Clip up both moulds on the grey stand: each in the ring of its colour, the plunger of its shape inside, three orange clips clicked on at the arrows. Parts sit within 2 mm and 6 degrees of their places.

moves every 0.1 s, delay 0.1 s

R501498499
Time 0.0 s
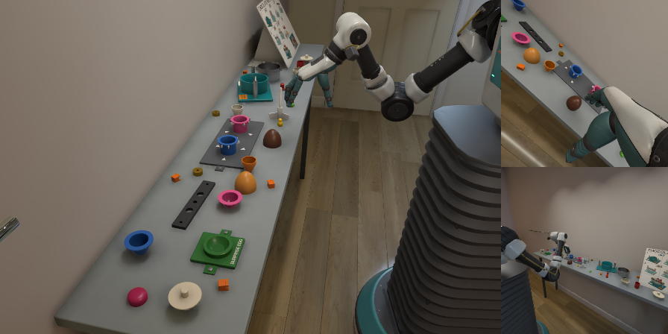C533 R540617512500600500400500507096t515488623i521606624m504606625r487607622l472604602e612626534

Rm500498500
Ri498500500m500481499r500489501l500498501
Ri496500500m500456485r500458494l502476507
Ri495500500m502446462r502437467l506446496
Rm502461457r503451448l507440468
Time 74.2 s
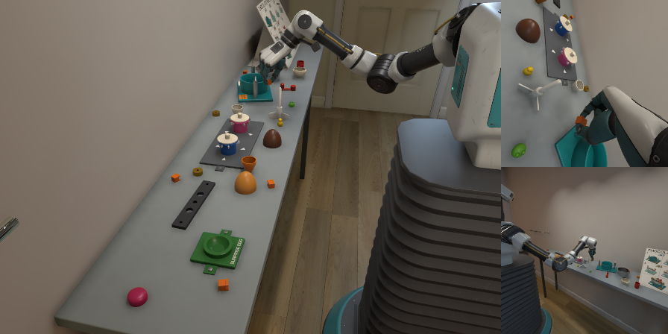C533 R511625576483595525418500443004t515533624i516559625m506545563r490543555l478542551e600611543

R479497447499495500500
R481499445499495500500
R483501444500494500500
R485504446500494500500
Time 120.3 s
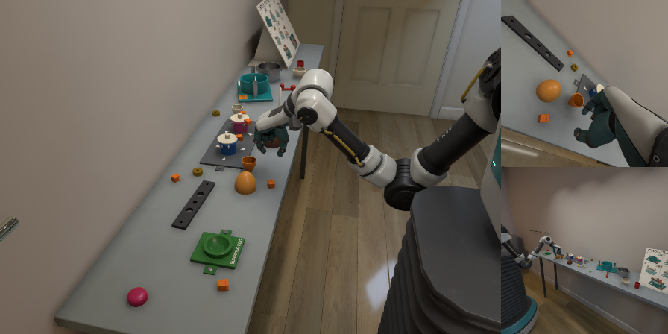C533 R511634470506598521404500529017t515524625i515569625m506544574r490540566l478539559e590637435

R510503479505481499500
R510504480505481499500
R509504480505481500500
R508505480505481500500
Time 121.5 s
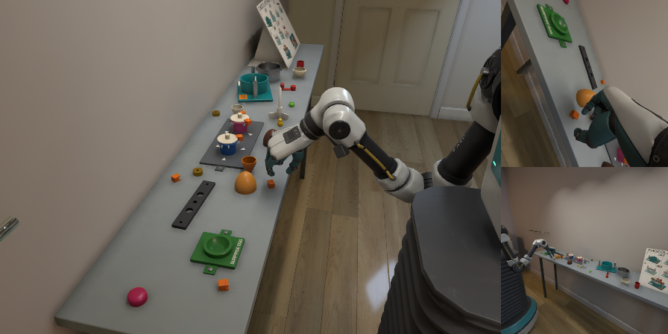C533 R515640457492594534403500477017t515524625i515569625m506544574r490540566l478539559e602641428

R489517500
R491515500
R495511499
R498507499
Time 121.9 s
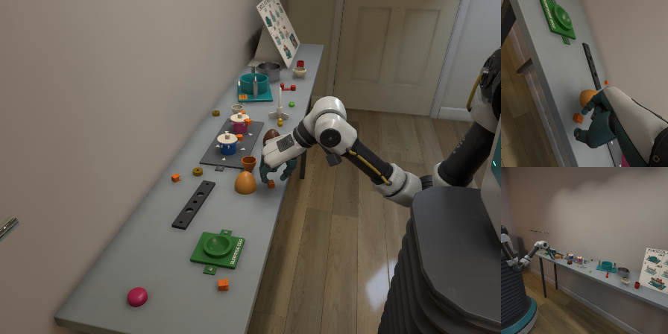C533 R511647457491593534403500476017t515524625i515569625m506544574r490540566l478539559e601641426

R500503499
R500501499
hold
hold
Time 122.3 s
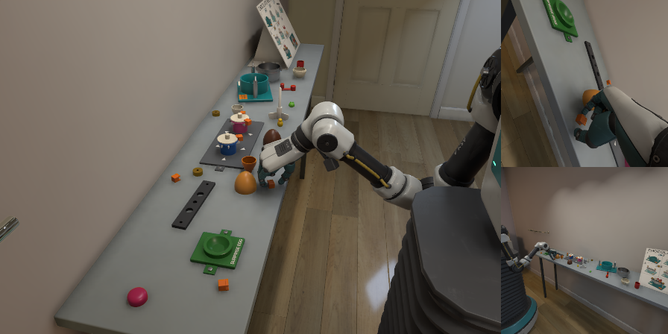C533 R511648457491593535403500476017t515524625i515569625m506544574r490540566l478539559e602642425

Rt500507500i500495500
hold
Rt500506500i500495500
Rt500506500i500495500
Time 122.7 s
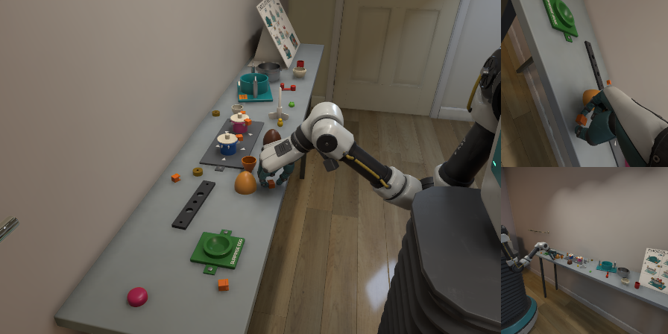C533 R511648457491593535403500476008t515530625i516564625m506544574r490540566l478539559e601642425

Rt500505500i500495500
Rt500506500i500495500
Rt500504499i500496499
Rt501509497i501491497m500500498r500500498l501500499
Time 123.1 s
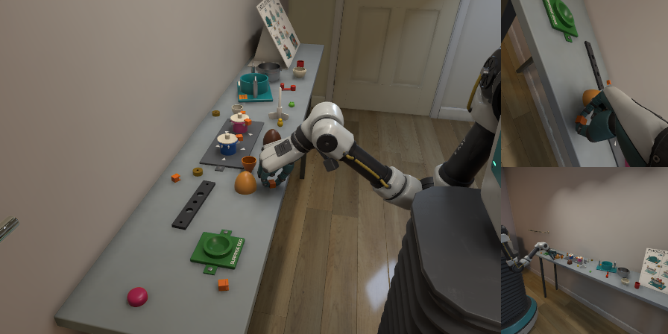C533 R511648457491593535403500476004t515534625i515561626m506544574r490540566l478539559e601642425

Rt502514495i503486495m500500497r500500497l501500497
Rt502515495m500500497r500500497
Rt501516495i502485495m500500497r500500497l501500497
Rm500500497r500500497
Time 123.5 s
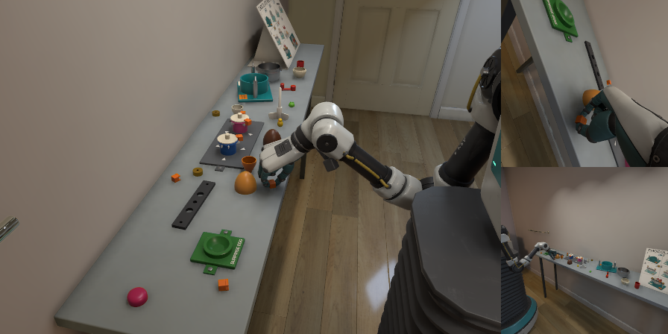C533 R511648457491593535403500476002t515535625i516560626m506544571r490540562l479539556e601642425

Rm500500497r500500497l500500498
Rt502515495m500500497r500500497l500500498
hold
Rm500500497r500501497l500501498
R501494499
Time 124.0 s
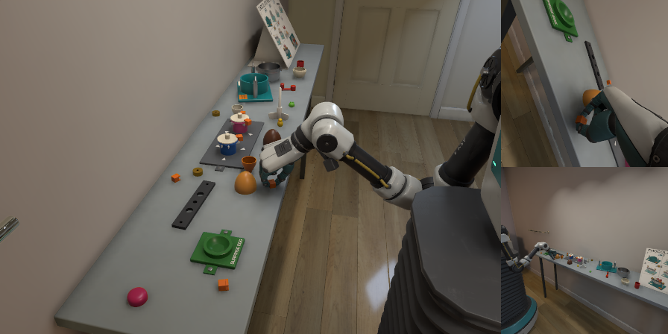C533 R511648457491593535403500476002t515535625i515560626m506544567r490540558l479540553e602642425

R503486499500501500500m500500497
R501476502499504500500m500500497r499501499l500501499
R495467507499508500500
R484466514499511500500
